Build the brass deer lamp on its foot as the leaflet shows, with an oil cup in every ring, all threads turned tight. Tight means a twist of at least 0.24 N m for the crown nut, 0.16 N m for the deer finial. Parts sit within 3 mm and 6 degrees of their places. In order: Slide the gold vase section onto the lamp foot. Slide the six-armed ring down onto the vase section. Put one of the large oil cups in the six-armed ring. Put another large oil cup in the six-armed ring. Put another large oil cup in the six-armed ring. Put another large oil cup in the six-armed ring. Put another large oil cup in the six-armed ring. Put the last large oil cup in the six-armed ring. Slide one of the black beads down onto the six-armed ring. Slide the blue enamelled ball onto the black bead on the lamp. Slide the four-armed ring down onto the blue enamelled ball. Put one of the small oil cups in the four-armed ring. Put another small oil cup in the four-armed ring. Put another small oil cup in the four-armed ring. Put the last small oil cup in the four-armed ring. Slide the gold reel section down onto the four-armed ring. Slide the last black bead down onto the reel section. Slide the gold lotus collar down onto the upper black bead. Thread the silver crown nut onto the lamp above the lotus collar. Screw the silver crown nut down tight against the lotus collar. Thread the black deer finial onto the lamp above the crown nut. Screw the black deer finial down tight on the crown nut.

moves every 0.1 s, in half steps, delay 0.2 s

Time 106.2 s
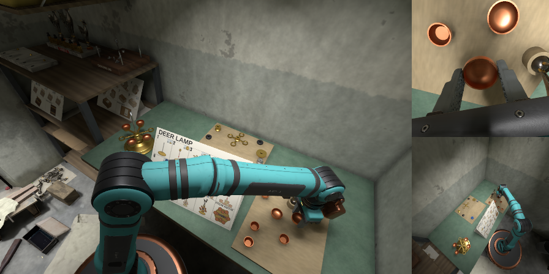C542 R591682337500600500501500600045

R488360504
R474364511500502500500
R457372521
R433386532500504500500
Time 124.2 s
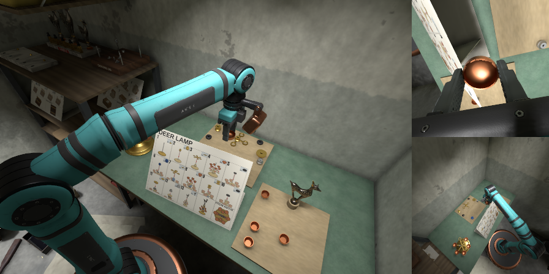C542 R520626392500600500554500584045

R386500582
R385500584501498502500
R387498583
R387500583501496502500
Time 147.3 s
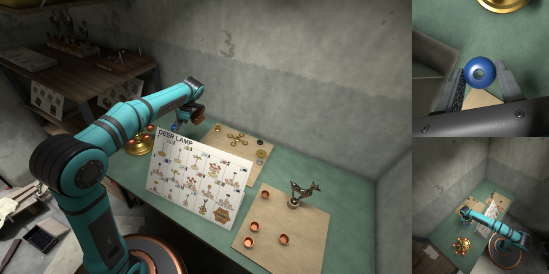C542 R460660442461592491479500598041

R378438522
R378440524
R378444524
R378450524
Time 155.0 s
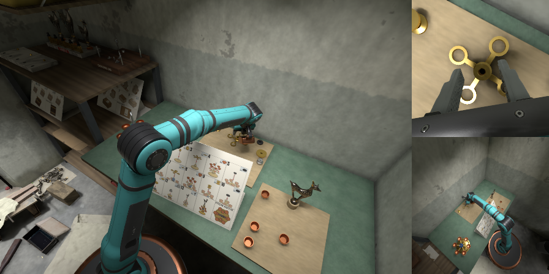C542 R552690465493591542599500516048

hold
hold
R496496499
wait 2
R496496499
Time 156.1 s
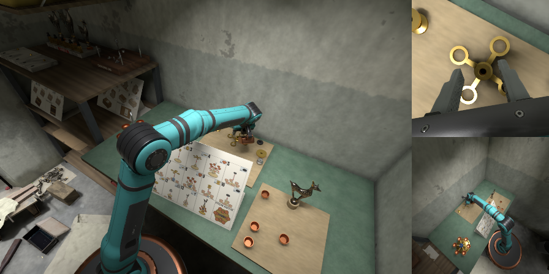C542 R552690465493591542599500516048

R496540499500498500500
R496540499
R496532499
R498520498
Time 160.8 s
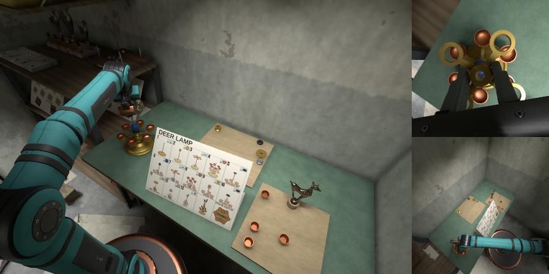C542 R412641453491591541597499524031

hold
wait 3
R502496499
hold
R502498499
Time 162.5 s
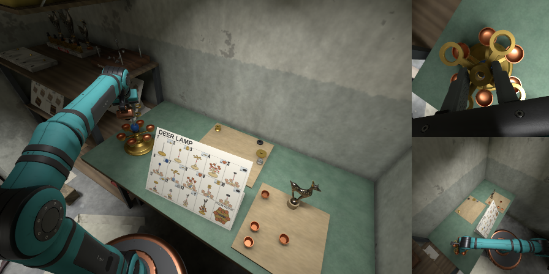C542 R411645454490591541597500524031

hold
hold
hold
R499512498
R499530498
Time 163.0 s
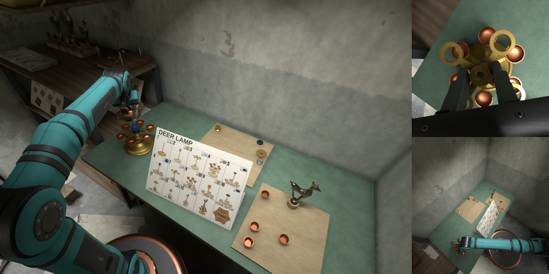C542 R411646453490591541597500525031

R500556498
R500570498
R501570498
R501558498
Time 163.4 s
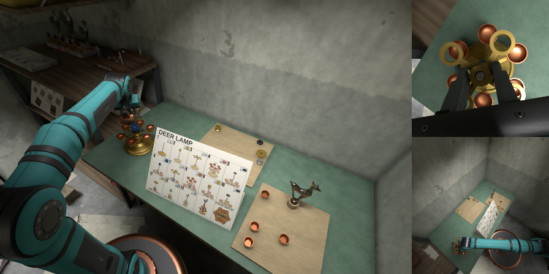C542 R411652453490591541597500525031

R501542498
R501530498
R501520498
R500510498
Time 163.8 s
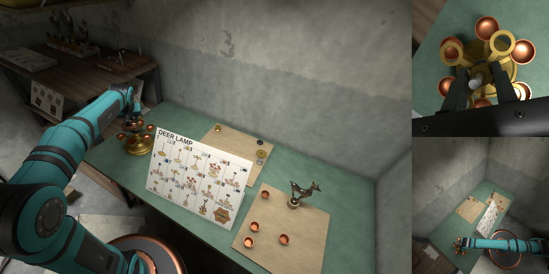C542 R411663454490591541597500525031

hold
hold
hold
R500498498500500500511
hold
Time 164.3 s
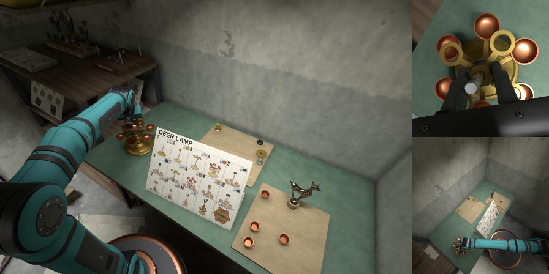C542 R411665454490591541597500525031

hold
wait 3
R499492498
R501480496
R504460491
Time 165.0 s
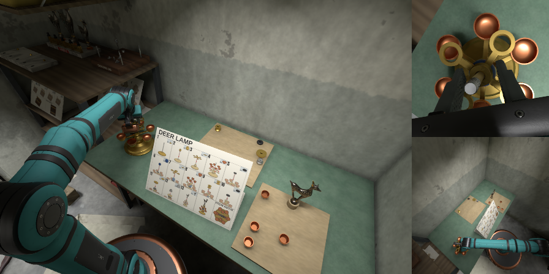C542 R411665454490591541597500525042

R510438484
R521416466500502500500
R536402447
R553400429500504500500
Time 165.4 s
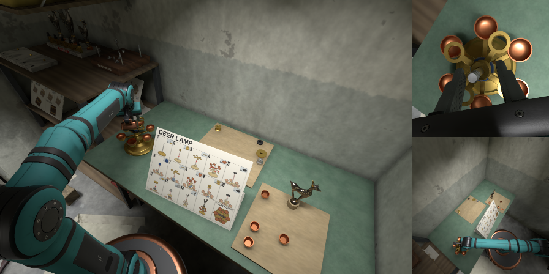C542 R412656451490591541597500525042

R567410420
R580422417498504500500
R590434417498504500503
R601446421498506500500
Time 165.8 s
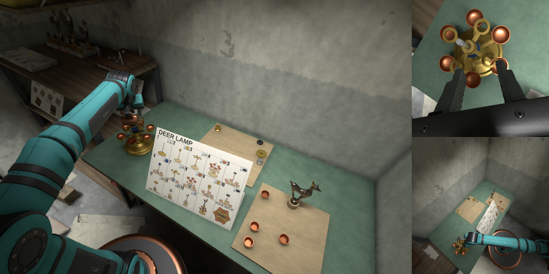C542 R421642440490591541597500523042

R610454425498508500500
R618464432498510498500
R622472436496510497500
R626482441496510497500
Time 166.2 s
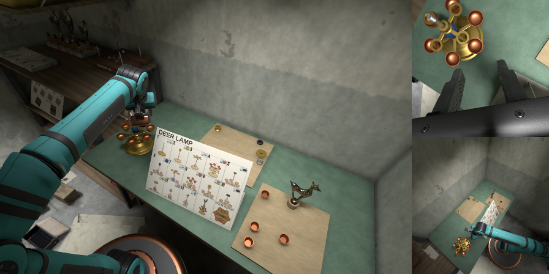C542 R441631425491591540598501519045

R628488442498510500504
R633492445498510498500
R634496448498510498500
R632498448498510498500
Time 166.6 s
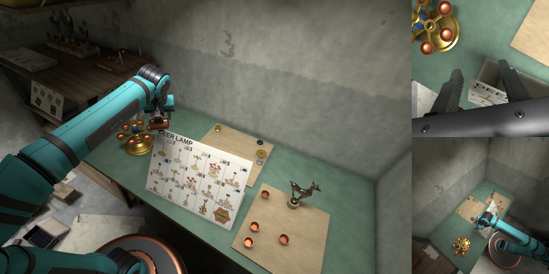C542 R463629415494591540599501514049

R634502448498510498500
R633502447498510498500
R632504447496510498500
R631506445498512500500
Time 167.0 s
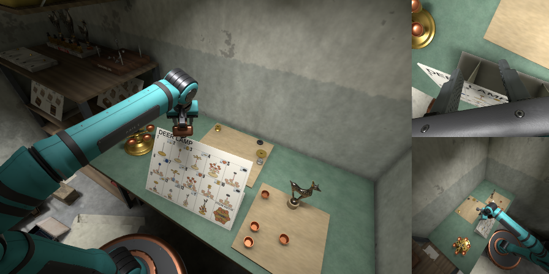C542 R486629407496592540600500509049

R632508445498512500500
R631510443498512498500
R632512443498512498500
R629514443498512498500
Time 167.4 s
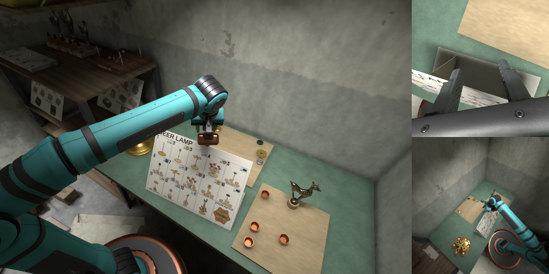C542 R509630397498592539600501502049

R630516443498512498500
R629520445498512498500
R629524444498512498500
R628528444498512500500
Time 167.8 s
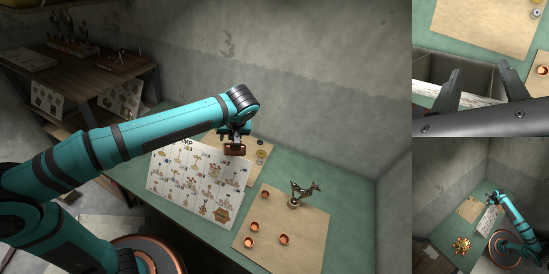C542 R532632388501592538600500496049

R627534446498514500500
R624546448498516498500
R618558450498518498500
R603578455500520498500
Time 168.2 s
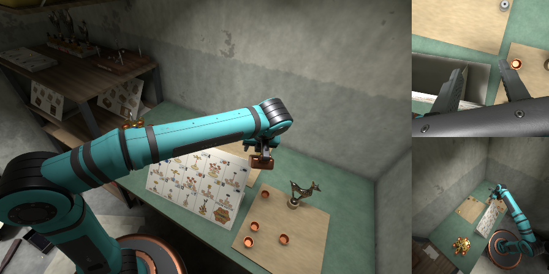C542 R554638379504593538599501488049

R588596463502522498500
R561618475502522498500
R538628486504522497500
R517636494501520498500
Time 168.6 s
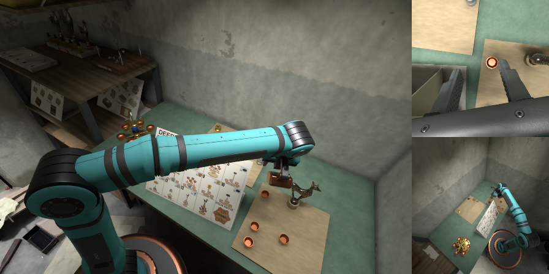C542 R570653372509592538597500476049

R505636496503516497500
R497624499502512499500
R494608500502508499500
R496582499
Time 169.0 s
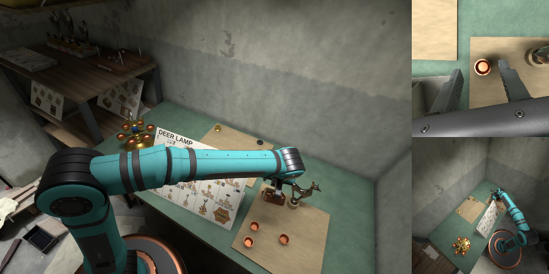C542 R572674371513592538594500467049

R496556500
R497528499
R497510499
R497500499
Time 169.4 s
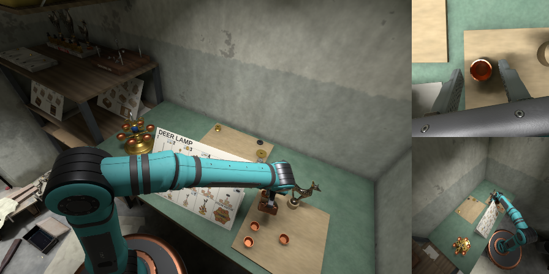C542 R572689372514591538594500465049

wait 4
R496496500
hold
hold
hold
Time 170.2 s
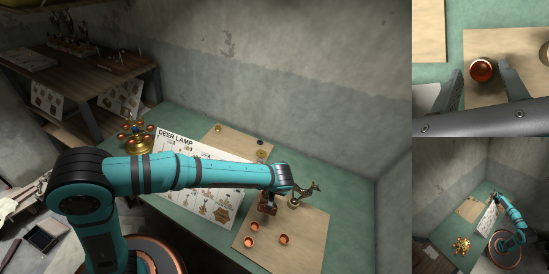C542 R572690372514591538594500465049

R497504499
R497512499
R496524500
R496532501
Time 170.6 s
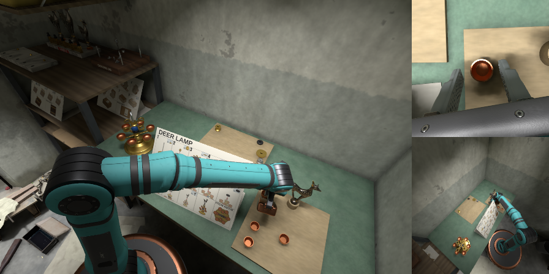C542 R571691372514591538594500465049

R496532501
R498528501
R497518499
R497510499
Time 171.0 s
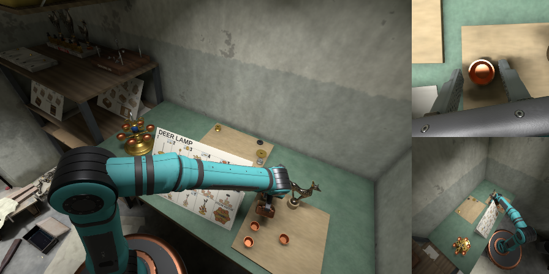C542 R571696372514591538594500465049

R499502498
hold
R499498498500500500474
hold
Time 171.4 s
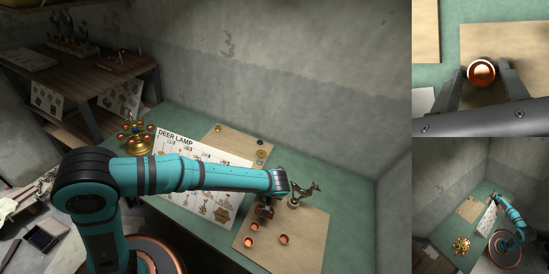C542 R571698372514591538594500465049

hold
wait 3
R497490499
R497480499
R497458497
